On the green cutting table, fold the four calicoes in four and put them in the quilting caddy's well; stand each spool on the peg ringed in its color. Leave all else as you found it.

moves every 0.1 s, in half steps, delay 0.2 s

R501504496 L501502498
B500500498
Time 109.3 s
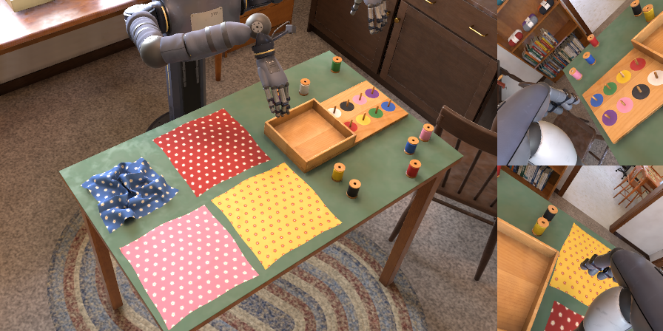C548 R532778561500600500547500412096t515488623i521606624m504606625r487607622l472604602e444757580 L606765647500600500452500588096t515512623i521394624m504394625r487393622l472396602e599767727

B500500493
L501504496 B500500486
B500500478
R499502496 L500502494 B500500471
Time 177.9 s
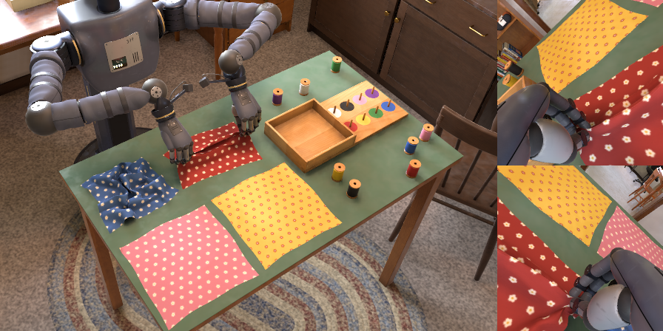C548 R464814533500600500563500422000t515544622i521557625m504553624r488550622l473552610e371773526 L508814563500600500448500585000t515454622i521442625m504446624r488449622l473447610e528774659

R503476499 L501476498500498500500
R503472497 L503472499
R503468497 L503468497
R504466495 L504466495
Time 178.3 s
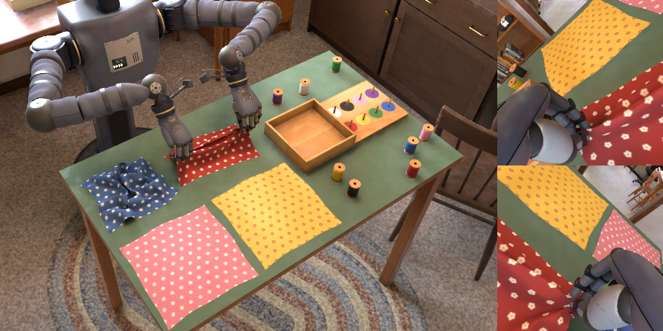C548 R464810532500600500563500422000t515544622i521557625m504553624r488550622l473552610e371771527 L508810563500600499448501585000t515454622i521442625m504446624r488449622l473447610e527772659

R505466491 L504466493e494476492
R508466490 L507468492
R511468487 L510468489
R512470485 L513470486500498500500
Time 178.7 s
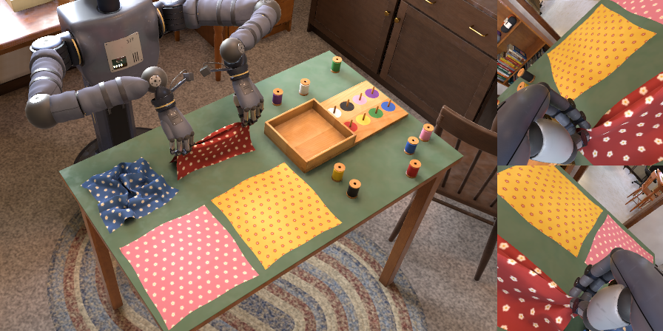C548 R465801531500600500563500422000t515544622i521557625m504553624r488550622l473552610e372767527 L509802562500600500447500585000t515454622i521442625m504446624r488449622l473447610e527769657

R513474481 L514472484
R516476478 L513476481
R517480476 L516478478
R517482474 L519480477
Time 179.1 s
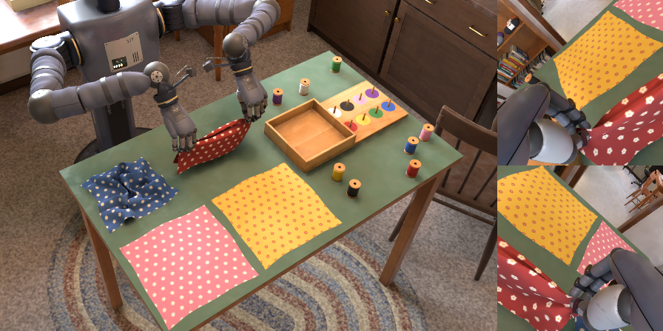C548 R468795527500600500563500422000t515544622i521557625m504553624r488550622l473552610e374764528 L512795559500600500447500585000t515454622i521442625m504446624r488449622l473447610e526766655

R520486473 L521484476
R522488472 L522488474500498500500
R522492472 L522492472
R520494471 L522494472
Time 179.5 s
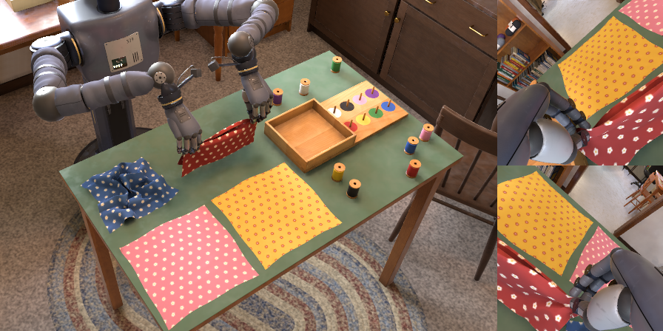C548 R472791522500600500563500422000t515544622i521557625m504553624r488550622l473552610e377763530 L516791554500600500447500585000t515454622i521442625m504446624r488449622l473447610e524764651

R521496469 L523496470
R521498469 L522496472e489490477
R520500471 L520498473e488488475
R519502475 L519500475
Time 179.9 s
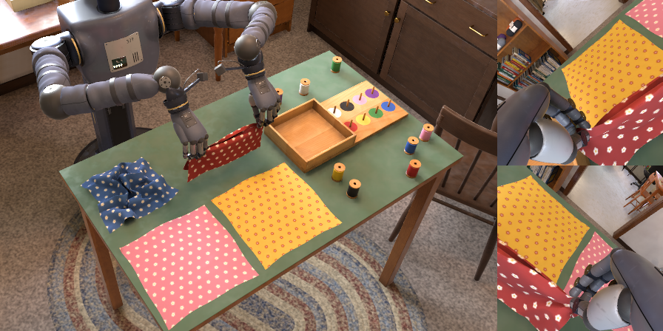C548 R476789515500600500563500422000t515544622i521557625m504553624r488550622l473552610e382762531 L520789547500600500446500584000t515454622i521442625m504446624r488449622l473447610e522764645

R516502478 L516502478
R513502481 L513502481
R511502487 L509502486
R508502490 L508502490
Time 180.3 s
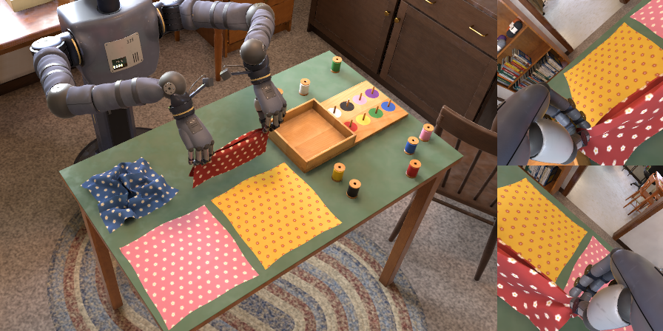C548 R480789510500600500563500422000t515544622i521557625m504553624r488550622l473552610e386762533 L524789542500600500446500584000t515454622i521442625m504446624r488449622l473447610e520763641

hold
L501502498500498500500
hold
hold
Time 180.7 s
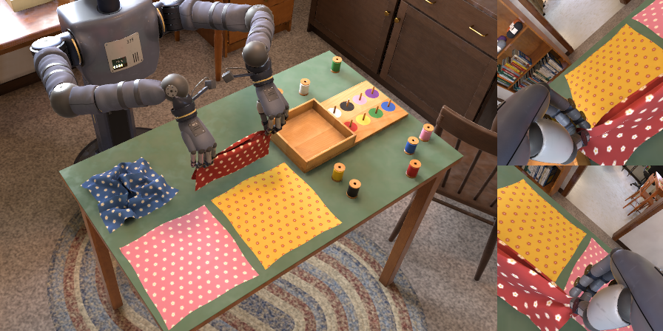C548 R482789508500600500563500422000t515544622i521557625m504553624r488550622l473552610e388762534 L525789540500600500446500584000t515454622i521442625m504446624r488449622l473447610e519763639

hold
hold
hold
R500500500500498500500
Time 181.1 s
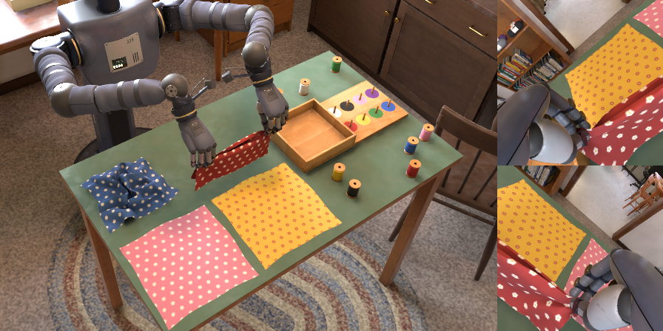C548 R482789508500600500563500422000t515544622i521557625m504553624r488550622l473552610e388762534 L525789540500600500445500584000t515454622i521442625m504446624r488449622l473447610e519763638

R499500502 L499502504
R492502510 L494502511
R485502520 L487502521
R476502532502500501500 L476502532502500501500
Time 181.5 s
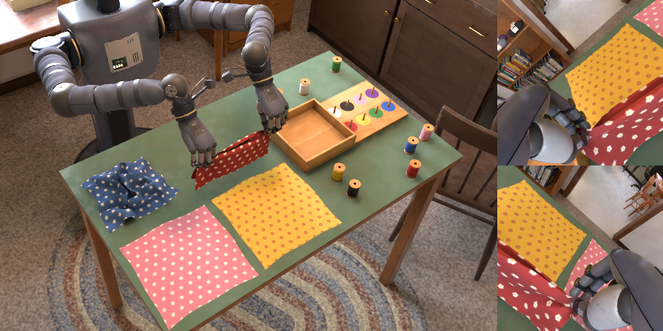C548 R481789509500600500564500423000t515544622i521557625m504553624r488550622l473552610e388762534 L525789541500600500445500584000t515454622i521442625m504446624r488449622l473447610e519763639

R469504540503500503500 L469504542504500501500
R464506549503500503500 L464504551506500502500
R460506554505500504500 L462506557505500504500e512494538
R456508559507500504500 L459508558507500504500e509490535
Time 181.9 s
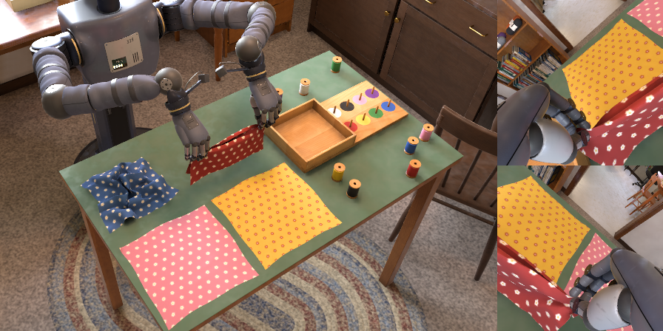C548 R476789516499600501564501423000t515544622i521557625m504553624r488550622l473552610e383762532 L520789548499600501445498584000t515454622i521442625m504446624r488449622l473447610e521763644

R458508560508500507500 L458510560509500505500e508492532
R459512558508500507500 L459512558509500505500e508496532
R460514554508500507500 L462514555509500505500
R464516551508500507500 L464516551509502505500
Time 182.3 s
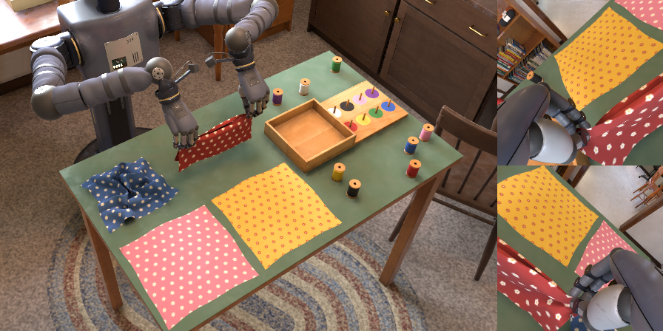C548 R467790528496600506563507423000t515544622i521557625m504553624r488550622l473552610e376762530 L511790561497600506445493583000t515454622i521442625m504446624r488449622l473447610e524762652

R467516546508500507500 L467516546508502507500
R472516539508500507500 L472516539508500507500
R479516531508500507500 L479516531509500505500
R485516520508500507500 L487516521511500506500
